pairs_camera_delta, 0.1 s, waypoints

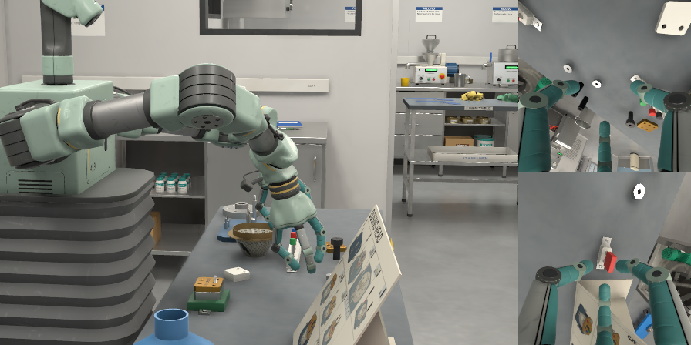R 98 181 1617, 29 93 24, 89 -18 -42, 38, tips 0 -27 147, 23 13 146, -24 14 147. L 75 108 1850, 32 94 12, -88 24 42, 80, tips 0 49 146, 41 -24 146, -42 -24 146. Base. Camera 600, 0 -98 -19

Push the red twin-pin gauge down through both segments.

R: position x=+18 y=+5 z=-6 rotation rx=-3.4 ry=-9.6 rz=-2.0 grip=+1 thumb thumb_x=+0 thumb_y=+0 thumb_z=+0 index index_x=+0 index_y=+0 index_z=+0 middle middle_x=+0 middle_y=+0 middle_z=-1 | L: position x=+0 y=+0 z=+0 rotation rx=-0.1 ry=+0.1 rz=+0.4 grip=+1 thumb thumb_x=+0 thumb_y=+0 thumb_z=+0 index index_x=+0 index_y=+0 index_z=+0 middle middle_x=-1 middle_y=+0 middle_z=+0 | base forward=+0 left=+0 turn_left=+0.0
